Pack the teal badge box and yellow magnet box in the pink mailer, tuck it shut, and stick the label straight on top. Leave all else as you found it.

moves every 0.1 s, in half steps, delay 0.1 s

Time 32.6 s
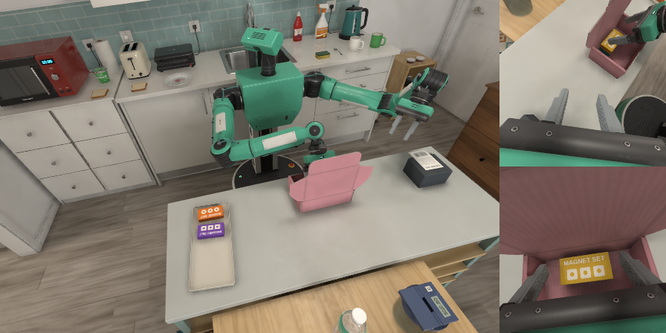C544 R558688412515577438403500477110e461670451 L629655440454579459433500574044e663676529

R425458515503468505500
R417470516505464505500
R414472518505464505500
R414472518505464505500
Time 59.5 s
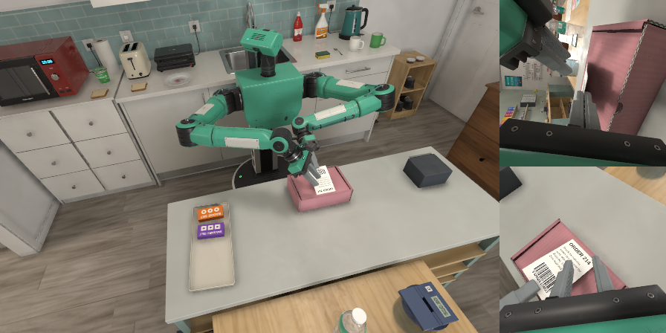C544 R553682411561575474461500408030e431646456 L556684432520529407494596529000e634648500

R525556509 L497532512
R507542506 L498520508
R501520502
R498508501
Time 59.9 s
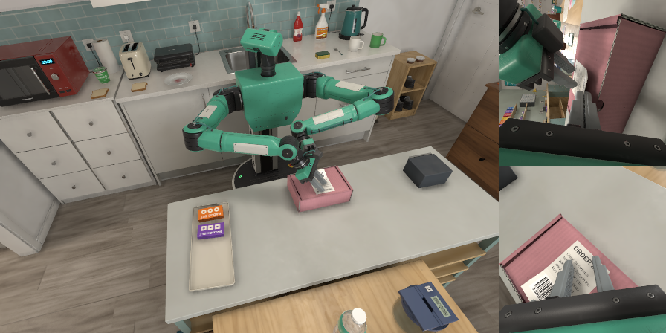C544 R558692413561574473460500408030e436650454 L555690434520529407494596529000e633651498

hold
hold
L499494502500500500512
L498490506
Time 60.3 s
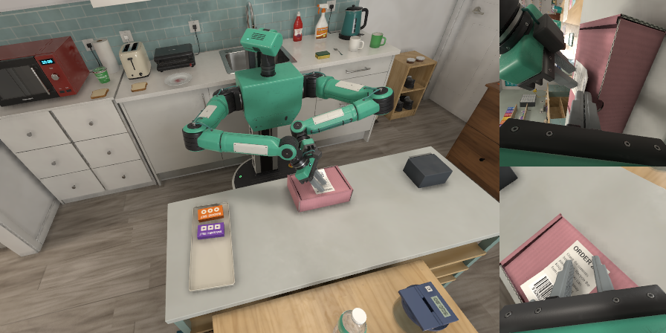C544 R558692413562574473460500408029e436650454 L555690434520529407494596529000e633651498

L497488520504500501500
L492496537508500502500
L489504549513500504500
L489520549517500505500
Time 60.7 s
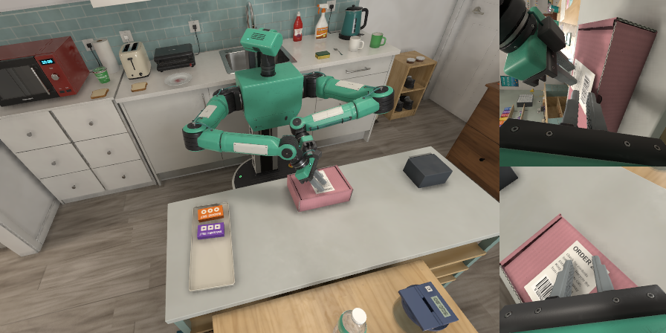C544 R558692413562574473460500408029e436650454 L554689439520533408493594532012e633650499

L494544529517500505500
L500562508517500505500
L503550490514500502500
R499508502 L504526487
